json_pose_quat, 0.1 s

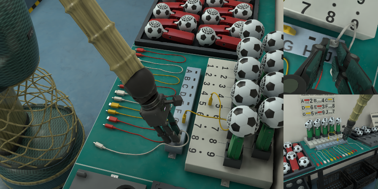R 801 -463 61, 40 -8 -91, -19 -98 0, 17. Camera 798 -1071 889, -9 68 -73, 100 8 -5
{"arm": {"position": [0.801, -0.463, 0.061], "rotation": [0.020, 0.973, -0.093, 0.208], "gripper": 0.017}}

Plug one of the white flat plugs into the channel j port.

{"arm": {"position": [0.800, -0.464, 0.063], "rotation": [0.019, 0.973, -0.094, 0.208], "gripper": 0.032}}
